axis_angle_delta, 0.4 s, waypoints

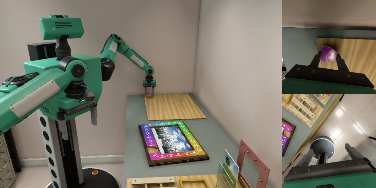R 448 -224 293, 0 -1 -100, 0 -100 1, 110. L 51 768 36, -1 0 -100, 85 52 -1, 50. Base. Camera 981 -581 638, -57 75 -35, 80 60 -1

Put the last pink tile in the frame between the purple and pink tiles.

right position: 0.0 -0.1 0.0; rotation: 0.99 -0.12 -0.01 0.1
left position: 1.6 -2.2 3.0; rotation: 0.02 0.00 -1.00 11.9; gripper: 4.0
base: 0.0 0.0 0.0
